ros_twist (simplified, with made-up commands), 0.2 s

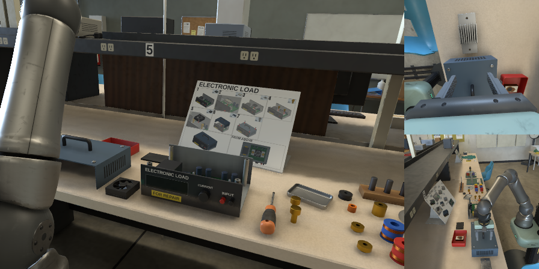R 443 353 144, -1 -1 -100, 100 0 -1, 72. Base. Camera -194 -362 388, 91 28 -30, 31 -95 6

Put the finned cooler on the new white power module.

twist: {linear: {x: -0.003, y: 0.235, z: -0.001}, angular: {x: 0.00, y: 0.00, z: 0.00}}
gripper: {position: 0.072}
cmd_vel: {linear: {x: 0.000, y: 0.000}, angular: {z: 0.00}}
